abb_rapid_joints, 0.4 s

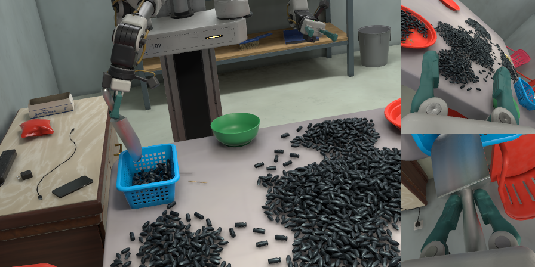R joints -24 74 -58 52 -142 -64 -109, 642 -243 220, 13 -35 -93, 99 12 9, 16. L joints 130 59 41 139 86 51 14, 289 424 232, 99 10 -8, 12 -93 36, 72. Torso joints 643. Camera 1940 -100 717, -91 5 -42, 11 99 -13
T_ROB_R: MoveAbsJ [-23.7,73.7,-58.3,51.8,-141.8,-63.8,-109.2], vmax, fine, tool0;
T_ROB_R: g_MoveTo 15.9;
T_ROB_L: MoveAbsJ [129.8,59.3,40.6,139.4,85.9,50.6,13.8], vmax, fine, tool0;
T_ROB_L: g_MoveTo 72.0;
Set_torso [642.6];

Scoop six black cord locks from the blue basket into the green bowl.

T_ROB_R: MoveAbsJ [-35.8,86.8,-72.2,50.2,-143.4,-65.0,-92.1], vmax, fine, tool0;
T_ROB_R: g_MoveTo 0.0;
T_ROB_L: MoveAbsJ [129.8,59.5,40.5,139.3,85.8,50.6,13.6], vmax, fine, tool0;
Set_torso [643.5];
